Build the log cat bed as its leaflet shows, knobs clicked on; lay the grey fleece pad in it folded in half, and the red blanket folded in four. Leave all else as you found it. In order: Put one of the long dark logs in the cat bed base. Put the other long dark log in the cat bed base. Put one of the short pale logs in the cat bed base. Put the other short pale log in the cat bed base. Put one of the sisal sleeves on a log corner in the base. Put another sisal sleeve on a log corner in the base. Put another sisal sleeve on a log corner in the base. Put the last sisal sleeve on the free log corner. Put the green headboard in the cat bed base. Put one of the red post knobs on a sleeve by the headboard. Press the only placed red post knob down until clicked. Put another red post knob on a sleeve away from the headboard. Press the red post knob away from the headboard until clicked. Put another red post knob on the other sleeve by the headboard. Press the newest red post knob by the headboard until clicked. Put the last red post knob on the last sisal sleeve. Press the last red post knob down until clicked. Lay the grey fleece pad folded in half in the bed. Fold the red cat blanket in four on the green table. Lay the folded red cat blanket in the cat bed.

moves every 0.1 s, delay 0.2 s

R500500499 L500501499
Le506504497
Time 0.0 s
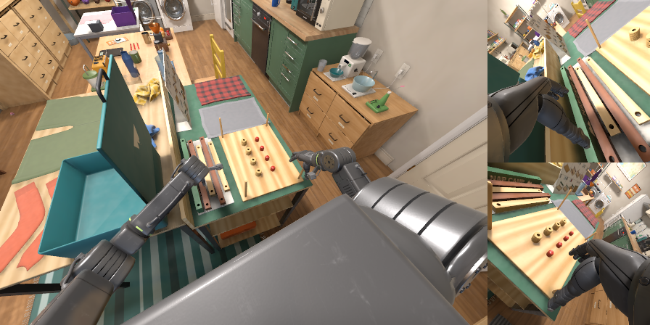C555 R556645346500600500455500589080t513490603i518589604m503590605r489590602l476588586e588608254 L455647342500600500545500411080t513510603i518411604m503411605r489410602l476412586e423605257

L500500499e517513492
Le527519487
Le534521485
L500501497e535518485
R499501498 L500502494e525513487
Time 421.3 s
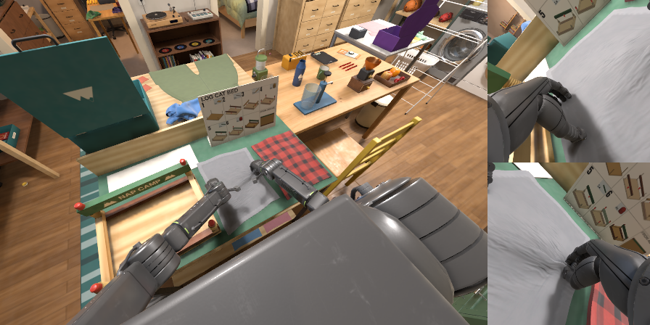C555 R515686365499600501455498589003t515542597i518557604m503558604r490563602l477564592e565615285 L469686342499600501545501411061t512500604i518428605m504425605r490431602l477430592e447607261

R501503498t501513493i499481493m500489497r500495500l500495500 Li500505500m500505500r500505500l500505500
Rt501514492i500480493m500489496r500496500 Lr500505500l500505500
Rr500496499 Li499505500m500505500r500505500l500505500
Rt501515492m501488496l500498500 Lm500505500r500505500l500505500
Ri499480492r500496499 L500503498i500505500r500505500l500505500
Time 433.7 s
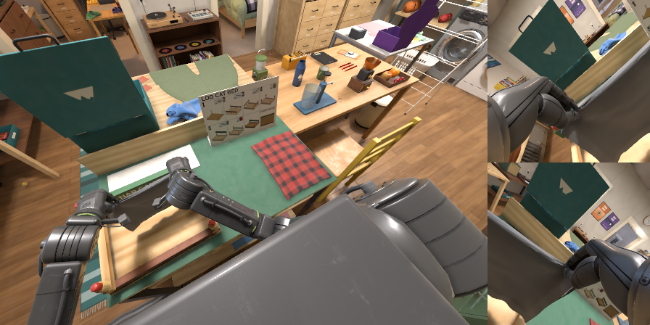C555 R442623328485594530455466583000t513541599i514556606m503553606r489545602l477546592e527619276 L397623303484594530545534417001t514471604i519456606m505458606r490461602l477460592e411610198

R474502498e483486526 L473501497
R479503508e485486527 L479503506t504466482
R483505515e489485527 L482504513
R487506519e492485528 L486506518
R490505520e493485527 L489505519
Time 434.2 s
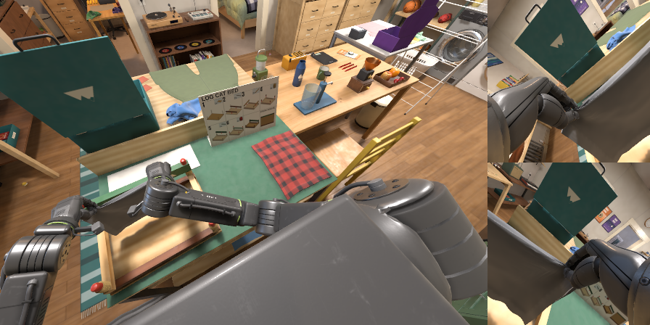C555 R429624325484594530454466582000t513541599i514556606m503553606r489545602l477546592e519614288 L384623300483594530545535418001t514471604i519456606m505458606r490461602l477460592e405604193

R494503514e496489519 L493503514
L498501507500500500500
hold
hold
R502499500
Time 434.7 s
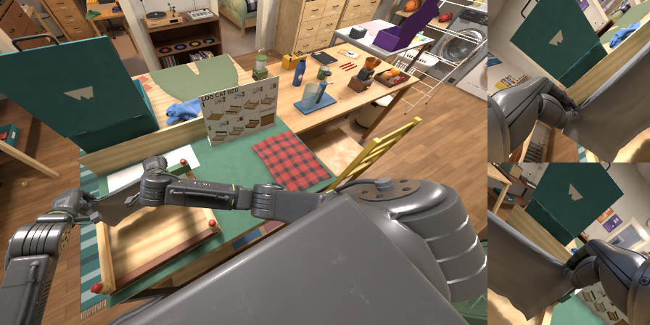C556 R424626331484594530454466582000t513541599i514556606m503553606r489545602l477546592e517609296 L379626306483594530546534418001t514471604i519456606m505458606r490461602l477460592e403605199

hold
L501499500
hold
R503500501 L502499500
R504500501501500500500
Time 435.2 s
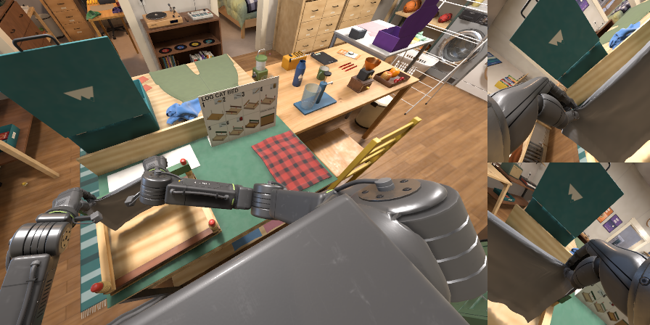C555 R424626332484594530454466582000t513541599i514556606m503553606r489545602l477546592e517609297 L379626306483594530546534418001t514471604i519456606m505458606r490461602l477460592e403605200

hold
hold
hold
hold
R497501507 L497501506
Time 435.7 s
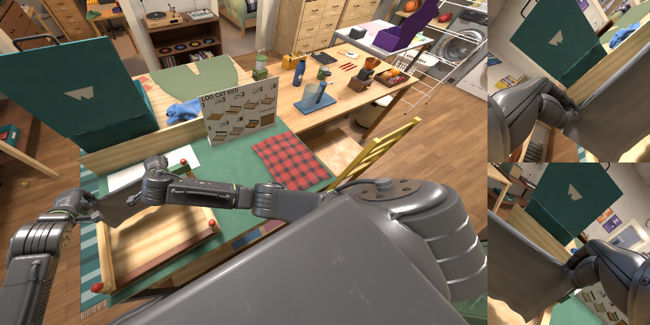C555 R425626332484594530454466582000t513541599i514556606m503553606r489545602l477546592e518609297 L379626307483594530546534418001t514471604i519456606m505458606r490461602l477460592e403605200

R493503514 L493503513
R490505519e490489512 L490505519
R490507520e491486517 L490507520
R492508518e492487515 L491508518
R494509515 L493509514
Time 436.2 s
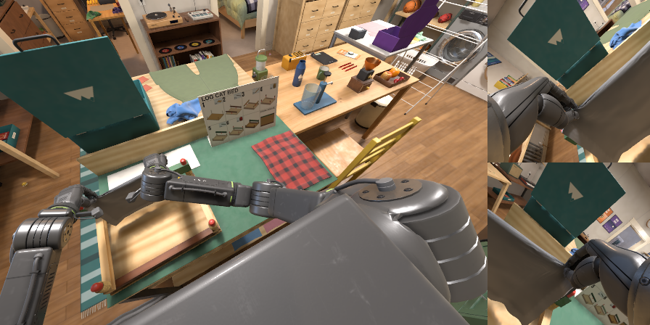C555 R422627336484594530454466582000t513541599i514556606m503553606r489545602l477546592e516607299 L377627310484594530546534418001t514471604i519456606m505458606r490461602l477460592e403605204

R496510510 L496509509
R498511506e496495505 L497510506
R499511504e497494507 L499511503
R500512503e498494507 L500513502
R501513502 L501513501
